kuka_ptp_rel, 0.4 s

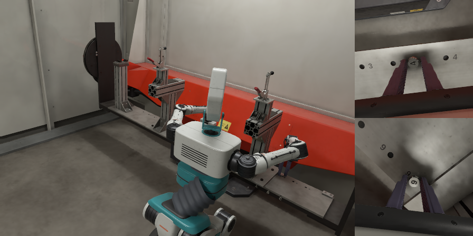R joints 103 31 -123 63 -68 72 166, 588 -280 31, 0 0 -100, -63 78 0, 31. L joints 93 38 -104 55 99 -81 -163, 598 356 32, 0 0 -100, 2 -100 0, 33. Torso joints 36. Base. Camera -1030 -662 1043, 71 58 -41, 66 -75 7

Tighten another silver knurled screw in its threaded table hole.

R: PTP_REL {A1 -0.39, A2 0.08, A3 0.84, A4 -0.16, A5 -0.60, A6 0.42, A7 -12.36}
R: GRIP(30.3)
L: PTP_REL {A1 0.28, A2 -0.26, A3 -0.63, A4 -0.41, A5 0.52, A6 0.13, A7 12.10}
L: GRIP(30.2)
SET_torso({t1 2.7})
